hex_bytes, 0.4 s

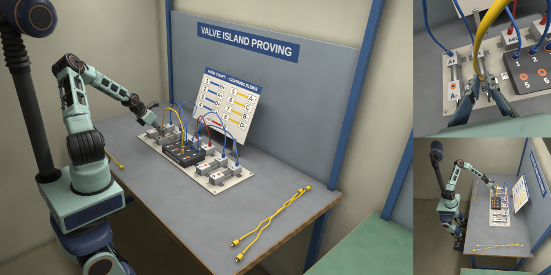R -229 820 1551, 45 80 39, 64 1 -77, 15. Base. Camera 899, 1 48 88, 100 -2 0

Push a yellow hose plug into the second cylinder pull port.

7B48038607ED7F27F3FFF800800800
